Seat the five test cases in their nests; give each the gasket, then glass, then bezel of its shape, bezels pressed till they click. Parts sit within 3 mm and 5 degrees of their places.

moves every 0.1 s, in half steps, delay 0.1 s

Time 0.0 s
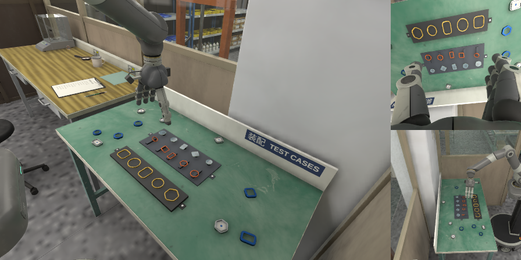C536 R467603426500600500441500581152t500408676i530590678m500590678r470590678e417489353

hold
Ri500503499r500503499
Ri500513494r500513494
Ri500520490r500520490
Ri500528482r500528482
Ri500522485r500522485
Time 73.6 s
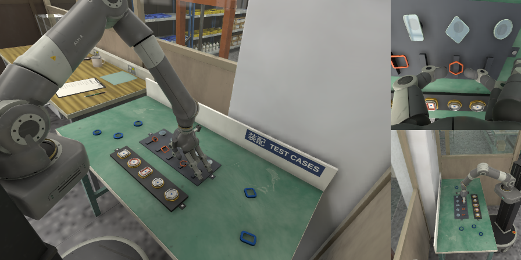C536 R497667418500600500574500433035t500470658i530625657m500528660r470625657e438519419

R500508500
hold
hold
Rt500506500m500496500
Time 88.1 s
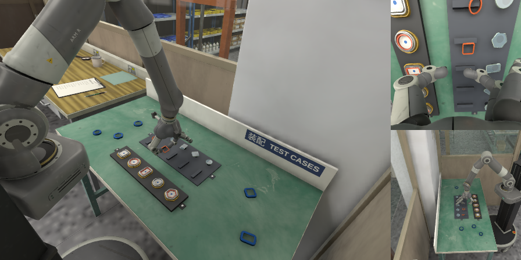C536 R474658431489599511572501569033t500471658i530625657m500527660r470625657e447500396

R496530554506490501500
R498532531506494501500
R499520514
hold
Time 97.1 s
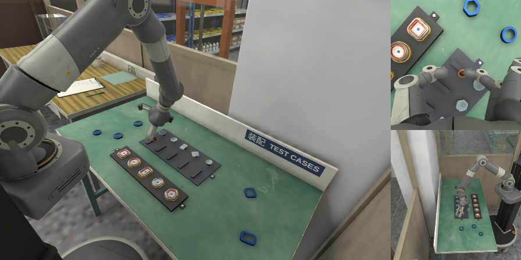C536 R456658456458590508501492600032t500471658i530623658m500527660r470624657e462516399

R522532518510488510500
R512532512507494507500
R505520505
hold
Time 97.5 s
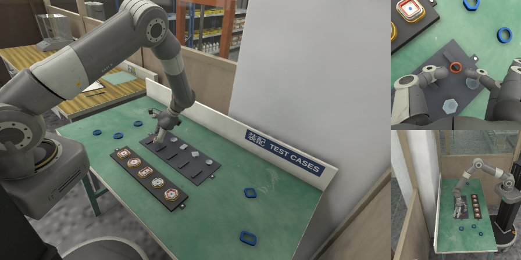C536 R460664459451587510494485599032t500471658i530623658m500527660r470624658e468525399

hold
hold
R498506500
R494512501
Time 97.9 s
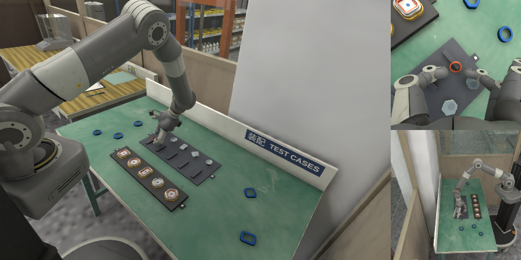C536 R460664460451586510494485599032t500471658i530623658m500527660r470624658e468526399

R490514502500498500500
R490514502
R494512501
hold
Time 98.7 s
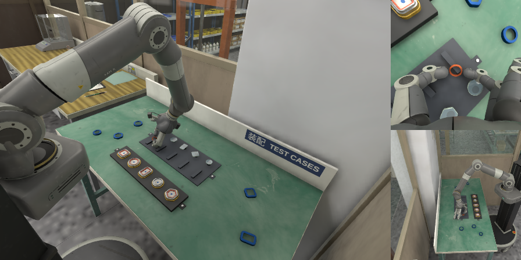C536 R458668460451586510493485599029t500473658i530623658m500525660r470624658e469528401

Rt500504500m500496500
Rt500500499i500501499m500498499r500500499
Rt500500499i500497502m500497499r500497503
Rt500501498i500495504m500496498r500495504
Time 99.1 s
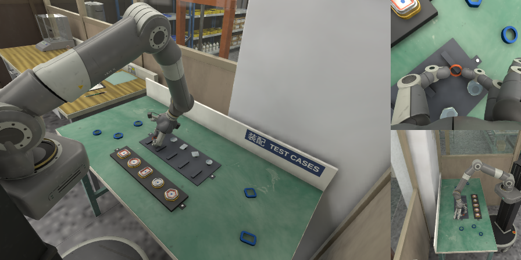C536 R458668460451586510493485599023t500476658i530623659m500522660r470622659e469528401

Ri500495504r500496503
Rt500502499i500498501m500497499r500496503
Rr500494504
Ri500502498r500494504
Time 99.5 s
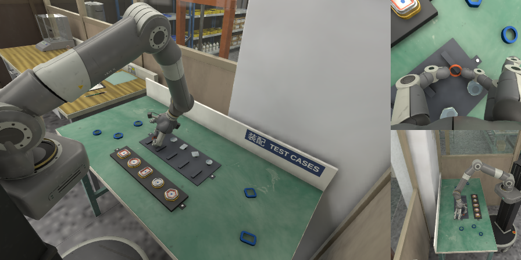C536 R458668460451586510493485599023t500475657i530614666m500521660r470617663e469528401

R500498500i500504497r500494504
R502494500r500495504
R506490499
R508486499
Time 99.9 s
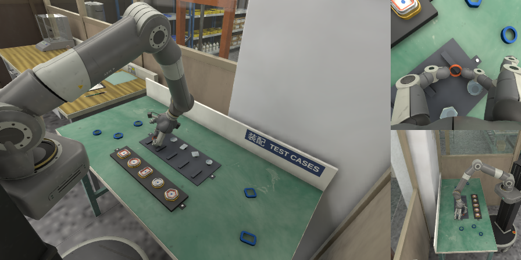C536 R458668460451586510493485599023t500475657i530612668m500521660r470611668e469528400

R510484498i500503498r500500499
R512482498
R512482498
R506488499r500499501
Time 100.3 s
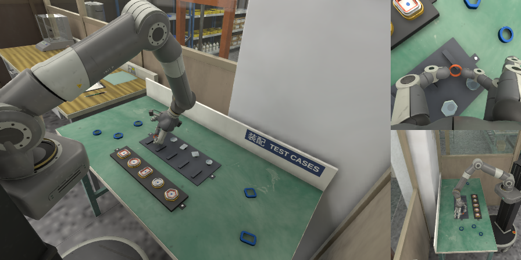C536 R460664460451586510493485599023t500475657i530615666m500521660r470609669e468525399

R502496500
hold
hold
R501496484499500496500
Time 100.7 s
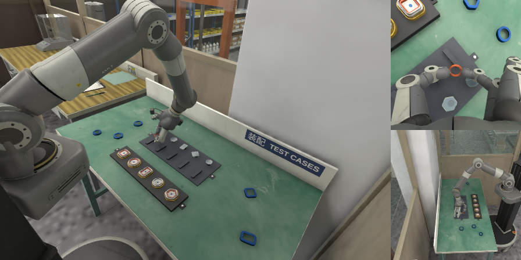C536 R461663460451586510493485599023t500475657i530615665m500521660r470608669e468525399

R504488465499500492500
R508480442498502488500
R510476421495500485500
R510476409494500481500
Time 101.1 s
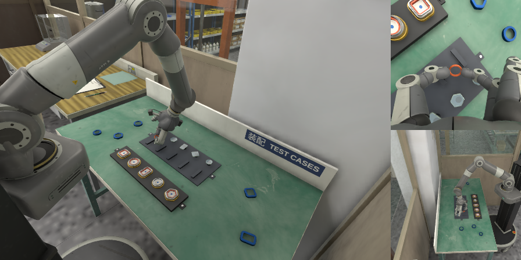C536 R462660452456589509493486599023t500475657i530615665m500521660r470608670e466518395

R511482402496500478500
R512490398494500479500
R512496398494498479500
R512500400494498479500
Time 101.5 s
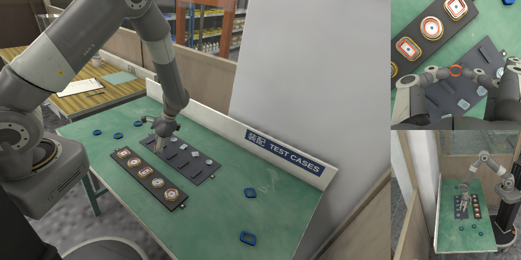C536 R465657430470595507491490599023t500475657i530615665m500521660r470608670e460504386

R512500400494500479500
R512500398494500479500
R512502400494500479500
R510510411494500481500
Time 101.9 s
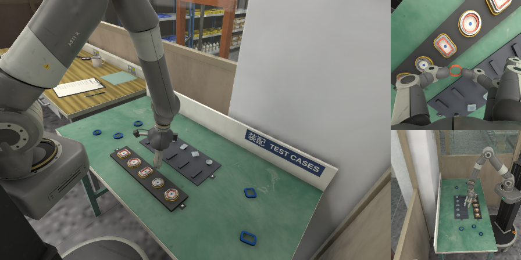C536 R468657408486599504490495599023t500475657i530615665m500521660r470608670e454496379

R509516425495500483500
R506520446496500489500
R504520469497500492500
R503514485
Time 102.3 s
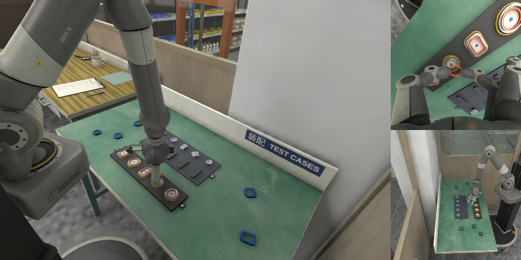C536 R471660391498600501490498599023t500475657i530615665m500521660r470608670e453494377

hold
hold
hold
R500506500
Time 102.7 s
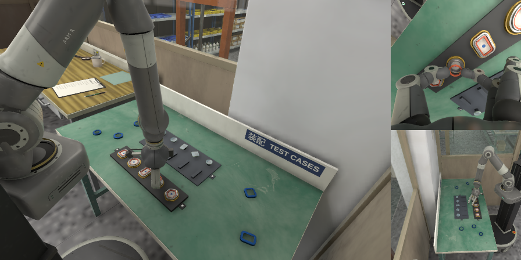C536 R471662389500600500490500599023t500475657i530615665m500521660r470608670e454496378

R498512500
R498516500
R500516500t500501500
R500510500m500499500
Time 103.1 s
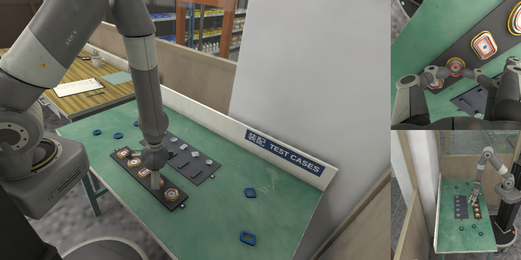C536 R471664389500600500490500599023t500475657i530615665m500521660r470608670e456497380

R500506500t500499500m500501500
Rt500498500m500503500
Rt500496500m500504500
Rt500497500
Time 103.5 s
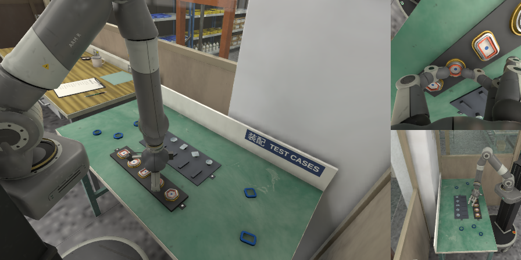C536 R471666389500600500490500599024t500475658i530615665m500522660r470608670e457499381

hold
Ri500504497r500507495
Ri500506495m500501500r500512492
R500498500i500507494r500513490
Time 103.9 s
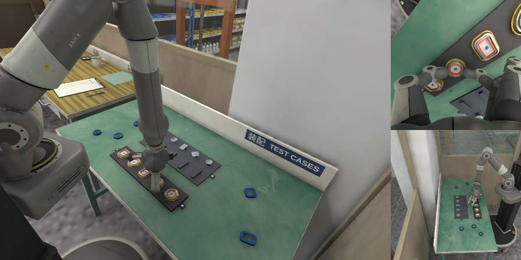C536 R471666389500600500490500599030t500472658i530617664m500525660r470610668e457499380

R500492500r500510492
R502484500i500505496r500506495
R511474506i500505496r500504496
R525466514i500504496
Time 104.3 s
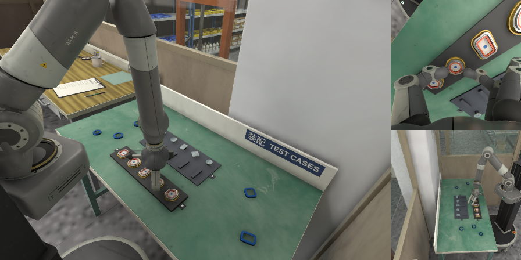C536 R472662390500600500490500599031t500472658i530622659m500526660r470623658e455496379

R544468527
R561476536i500502498
R573488542e507512515
R577496545i500503497r500501500
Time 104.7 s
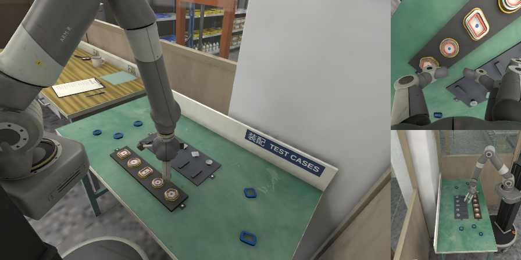C536 R482657396500600500490500599031t500472658i530621660m500526660r470624657e453494378

R578500547i500505496
R579500544
R579500544i500504496
R579500544i500501499
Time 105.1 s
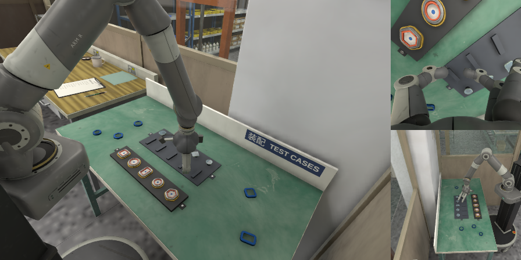C536 R502657407500600500490500599031t500472658i530625657m500526660r470625657e459502383

R577502545
R577504545
R570512540
R559520534
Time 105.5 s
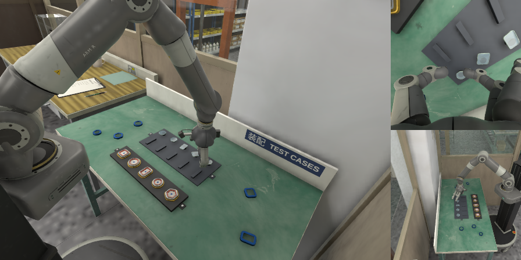C536 R517657416500600500490500599031t500472658i530625657m500526660r470625657e464509386

R541524523
R525524514
R511514506
R502504502
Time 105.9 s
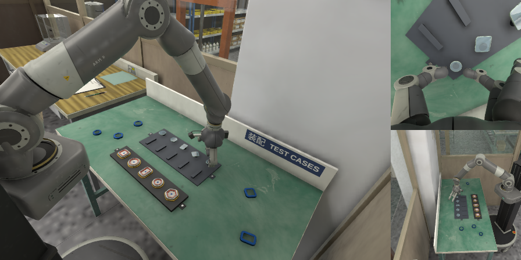C536 R525663421500600500490500599031t500472658i530625657m500526660r470625657e470518390

hold
hold
R500506500
R498514500
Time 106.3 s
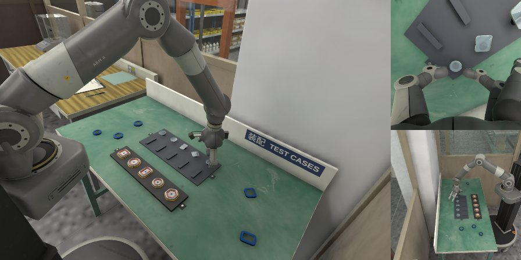C536 R525663421500600500490500599031t500472658i530625657m500526660r470625657e470518390

R498518500
R500516500
R500512500
R500506500
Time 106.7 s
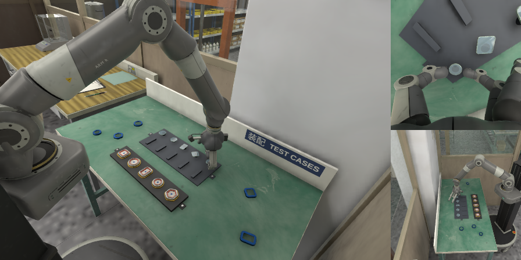C536 R525666421500600500490500599031t500472658i530625657m500526660r470625657e471520390

R500502500
hold
Rt500505500m500495500
hold
Rm500495500
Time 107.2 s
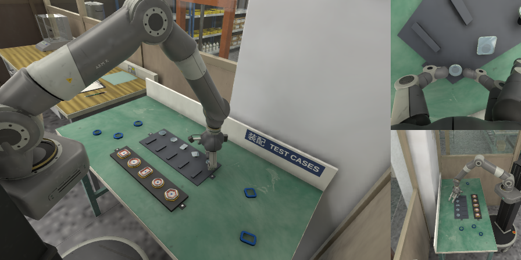C536 R525667421500600500490500599027t500473658i530625657m500524660r470625657e471521390

Rt500503500m500495500
Rt500499500i500499501m500498499
Rt500501499i500495504m500496498r500497503
Rt500501498i500493506r500493506
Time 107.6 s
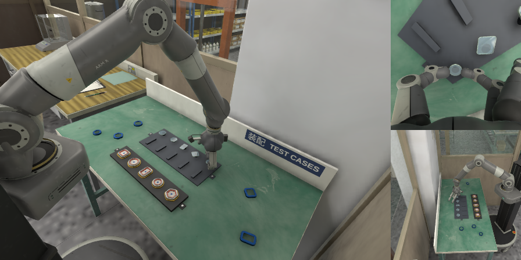C536 R525667421500600500490500599023t500475658i530625657m500521660r470625657e471521390

Rt500503498i500493506m500496498r500491507
Ri500492506r500492506
Ri500492506r500492506
Ri500492506r500492505
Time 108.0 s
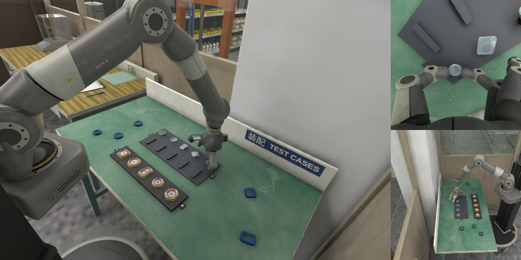C536 R525667421500600500490500599023t500475658i530616664m500520660r470615664e471521390

R500496500i500492505r500492505
R500488500
R493474495i500497502m500496499r500494503
R479462488i500496502r500495503
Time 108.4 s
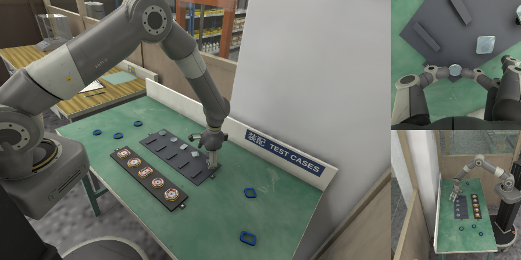C536 R525665421500600500490500599023t500475658i530607670m500520660r470607670e471520390

R457460475
R436466463
R420478454
R411492449
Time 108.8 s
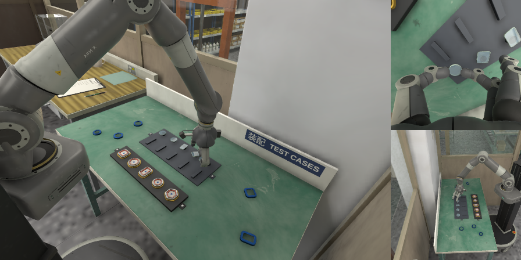C536 R514657414501600501490500599023t500475658i530603672m500520660r470603672e465509386

R407500448
R407500446
R407500446
R407502446
